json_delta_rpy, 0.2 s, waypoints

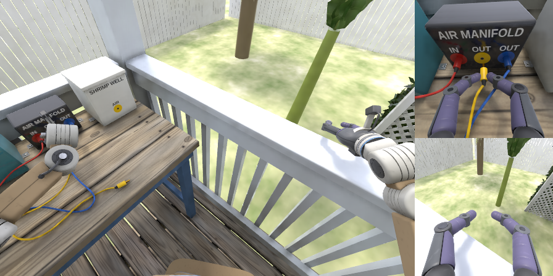R 566 -308 986, 91 0 -42, 0 -100 1, 27, tips 0 -22 146, 0 22 147. L 460 632 876, 41 72 -56, 87 -50 0, 8, tips 0 13 145, 0 -12 146. Base. Head 10 48. Camera 97 15 1379, 66 11 -75, 17 -99 0

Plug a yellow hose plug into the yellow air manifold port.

{"right": {"position": {"x": -0.1, "y": 0.0, "z": 0.2}, "rotation": {"roll": 0.1, "pitch": 0.0, "yaw": 0.0}, "thumb": {"thumb_x": 0.0, "thumb_y": 0.0, "thumb_z": 0.6}, "index": {"index_x": 0.0, "index_y": -0.3, "index_z": -0.1}}, "left": {"position": {"x": 1.7, "y": 2.8, "z": 0.1}, "rotation": {"roll": 0.0, "pitch": 0.0, "yaw": -0.1}, "grip": 0.00, "thumb": {"thumb_x": 0.0, "thumb_y": -20.0, "thumb_z": -10.0}, "index": {"index_x": 0.0, "index_y": 30.0, "index_z": -17.0}}}
